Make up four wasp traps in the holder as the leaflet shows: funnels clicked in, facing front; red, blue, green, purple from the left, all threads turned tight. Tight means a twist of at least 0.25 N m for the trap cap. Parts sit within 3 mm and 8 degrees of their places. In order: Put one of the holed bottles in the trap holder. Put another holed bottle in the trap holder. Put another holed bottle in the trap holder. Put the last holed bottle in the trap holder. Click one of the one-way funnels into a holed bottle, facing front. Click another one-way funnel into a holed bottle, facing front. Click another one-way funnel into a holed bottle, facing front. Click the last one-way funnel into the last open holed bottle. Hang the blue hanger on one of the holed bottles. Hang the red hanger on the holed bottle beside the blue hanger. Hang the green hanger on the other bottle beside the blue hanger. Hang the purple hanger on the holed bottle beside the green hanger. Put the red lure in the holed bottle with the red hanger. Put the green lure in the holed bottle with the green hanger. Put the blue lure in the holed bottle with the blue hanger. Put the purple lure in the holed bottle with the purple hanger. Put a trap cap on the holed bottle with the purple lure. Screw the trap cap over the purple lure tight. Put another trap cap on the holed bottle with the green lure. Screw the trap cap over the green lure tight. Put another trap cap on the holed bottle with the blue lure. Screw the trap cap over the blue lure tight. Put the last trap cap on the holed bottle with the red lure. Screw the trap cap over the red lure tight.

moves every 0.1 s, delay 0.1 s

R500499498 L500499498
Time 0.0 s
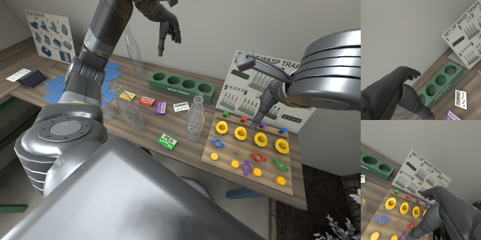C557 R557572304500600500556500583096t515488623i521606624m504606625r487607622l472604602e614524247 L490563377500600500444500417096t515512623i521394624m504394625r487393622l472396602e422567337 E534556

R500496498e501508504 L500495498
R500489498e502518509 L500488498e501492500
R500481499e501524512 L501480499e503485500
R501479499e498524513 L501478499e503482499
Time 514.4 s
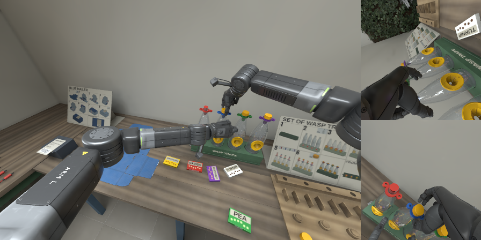C537 R557584386500600500516500599043t515518624i523576625m506576625r490540566l479539559e601538297 L553603372524537590403500526086t515504625i523403626m506403625r490460566l478461560e445570311 E500536

Rt500509499i500495499m500495499r500500498l500500498
Rt500504500i500495500m500496500r500500501l500499500
Rt500507500i500491500m500491500r500500501l500500501
Rt500507501i500490501m500490501l500500501
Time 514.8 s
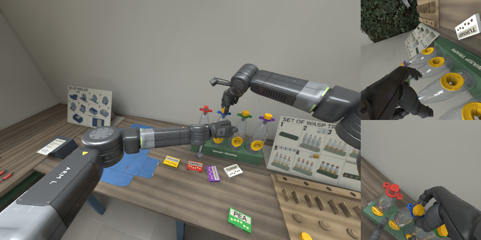C537 R557584386500600500516500599031t515525624i523571625m506572625r490540565l479539558e601538297 L553603372524537590403500526086t515504625i523403626m506403625r490460566l478461560e445570311 E500536

Rt500502500i500499500m500499500
Rt501508498i500499499m500500499r500500498l500500498
Rt501516495i499496498m500497497r500500497l501500497
Ri499493498m500494497r500500497
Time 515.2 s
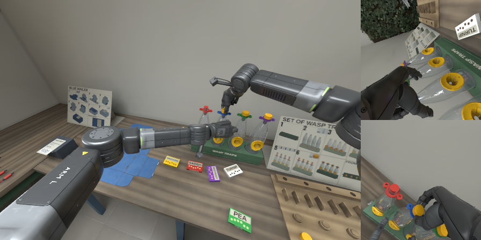C537 R557584386500600500516500599026t515527624i524568626m506568625r490540566l478539559e601538297 L553603372524537590403500526086t515504625i523403626m506403625r490460566l478461560e445570311 E500536

Rt501515496i499490498m500491498r500500497l501501497
R498499499r500500497
Rm500492498r500500497l500500498
R499500499r500500497l500500498
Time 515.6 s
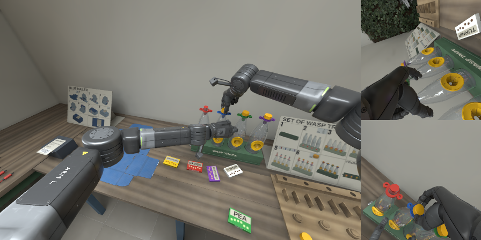C537 R557584386500600500516500599023t515529624i524567625m506567625r490540562l479540555e600538297 L553603372524537590403500526086t515504625i523403626m506403625r490460566l478461560e445570311 E500536

hold
R500500497r500501497l500501498
R501500494501500501500
R501499494
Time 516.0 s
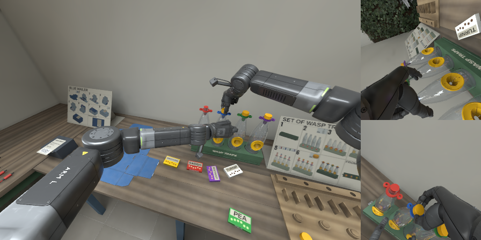C537 R557584386500600500516500599023t515529624i524567625m506566625r490541558l479540553e601539297 L553603372524537590403500526086t515504625i523403626m506403625r490460566l478461560e445570311 E500536

R501499496501502501500r500501499l500501499
R500500498
R500500499500502500500
R498500502499501499500t502516495r499501499l500501499
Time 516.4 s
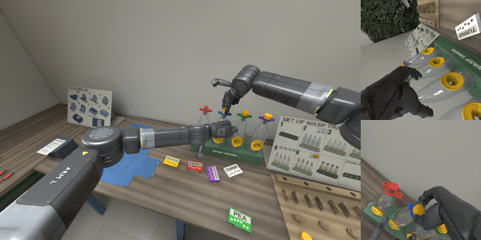C537 R558584385499600502518499598023t515529624i524567625m506566625r490542557l478541552e602539296 L553603372524537590403500526086t515504625i523403626m506403625r490460566l478461560e445570311 E500536

R495500507497500498500
R493500508496500498500
R494499505
R498499501499498499500
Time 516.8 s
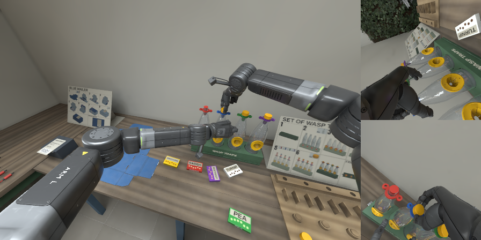C537 R557584387501600498519502598023t515529624i524567625m506566625r490542556l478542551e599539299 L553603372524537590403500526086t515504625i523403626m506403625r490460566l478461560e445570311 E500536

R501500500500494500500
R502500499500493500500
hold
R500500497501498500500
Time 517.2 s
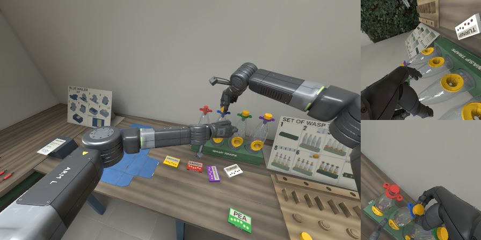C537 R557584388501600498512502599023t516529624i524567625m506566625r490542556l478542551e599539299 L553603372524537590403500526086t515504625i523403626m506403625r490460566l478461560e445570311 E500536

R500500495502500501500
R501500494
hold
Rt501508498i499496499m500497499
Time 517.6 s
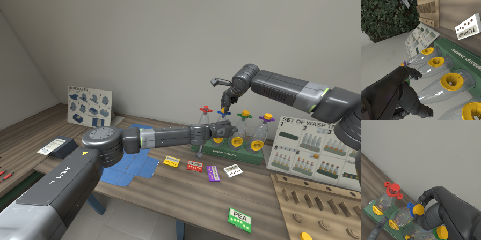C537 R558584386500600500512500599023t516529624i524567625m506566625r490542556l478542551e601539298 L553603372524537590403500526086t515504625i523403626m506403625r490460566l478461560e445570311 E500536

Rt500501500i500499500m500499500
Rt500499500i500501500m500501500
Rt500499500i500502500m500502500
Rt500499500i500503500m500503500
Rt500498500i500503500m500503500
Rt500491500i500507500m500508500r500500503l501498502
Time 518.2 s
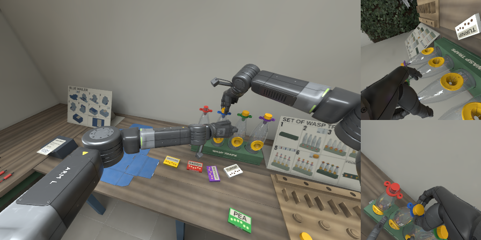C537 R558585386500600499512501599028t516526624i524570626m506569625r490542556l478542551e601540298 L553603372524537590403500526086t515504625i523403626m506403625r490460566l478461560e445570311 E500536

R499498498i500507500r500499504l500499502
Rr501497504l500499504
Rt499497500m500502500r500499505l500499503
Rl501498505
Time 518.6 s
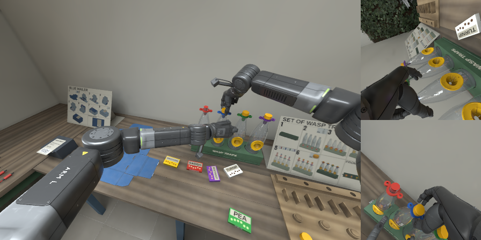C537 R558585386500600499512501599044t516518624i524577626m506576625r490541560l478541553e601540297 L553603372524537590403500526086t515504625i523403626m506403625r490460566l478461560e445570311 E500536

Rr500500504l501499504
Rr500500502l501499503
Rr500500502
Rl500500501
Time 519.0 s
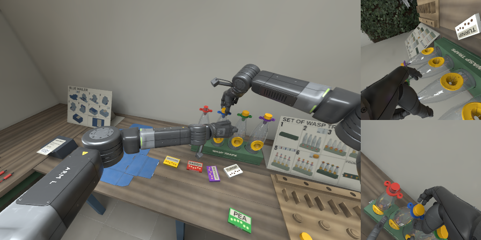C537 R558585386500600499512500599046t515517624i524578626m506577625r490540565l479539559e601540297 L553603372524537590403500526086t515504625i523403626m506403625r490460566l478461560e445570311 E500536

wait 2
R499485499 L479490492496494497500
R499471497 L459482486492487493500
R499461485500498500500e505482491 L444476482490483491500
R500463469500497500500 L442476481489483491500
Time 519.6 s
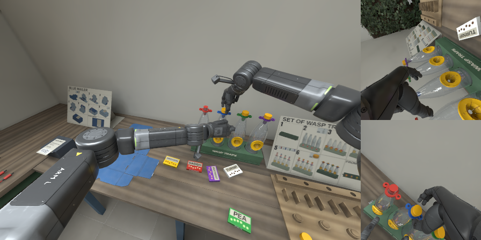C537 R558580386500600499512501599046t515517624i524578626m506577625r490540566l479539559e600538297 L546600370519540590402504519085t515504625i523403626m506403625r490460566l478461560e438571310 E500536

R504469454500496500500 L442475482489483491500
R506478446500496500500 L445475482489483491500e457498489
R506495445500495500500 L445476483489483491500e460495488
R504514450500494500500 L444476483489483491500e461492487
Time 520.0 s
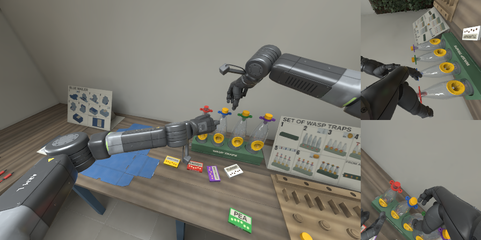C537 R559569372500600500507500600046t515517624i524578626m506577625r490540566l479539559e610533289 L525591363505551586402517496085t515504625i523403626m506403625r490460566l478461560e421573307 E500536

R502537463499494500500 L443477483489483491500e462492485
R500552476499495500500 L443476483489483491500e464490484
R500559485499495500500 L443476484489483491500e464489482
R500560487500495500500 L443476484489483492500e465486481
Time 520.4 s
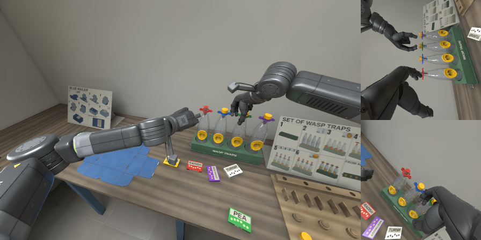C537 R561580357500600500500500600046t515517624i524578626m506577625r490540566l479539559e620538280 L503583357494563578408527472085t515504625i523403626m506403625r490460566l478461560e406570302 E500536

R500560487500495500500 L442476483489483492500e467485479
R500560486500495500500 L443475482489483492500e467484477
R501560487500495500500 L442476483489482491500e467484474
R500560487500495500500 L442475483489482491500e468483472
